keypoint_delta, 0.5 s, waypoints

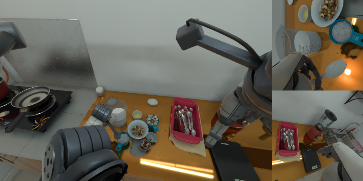R 186 204 131, 0 100 0, 80 0 60, 96, tips 15 -12 123, 21 106 124, 4 106 125, -13 107 122, -28 104 102. L -191 538 325, -62 78 -7, -47 -44 -77, 0, tips 18 -35 106, 19 -54 107, 7 -45 64, -10 -42 57, -21 -41 52. Camera 650, 0 64 77, 100 0 0

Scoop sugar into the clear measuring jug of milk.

R500500500 L557511487475475509466469515t500497499i501503498m500500500r500500500l500500500
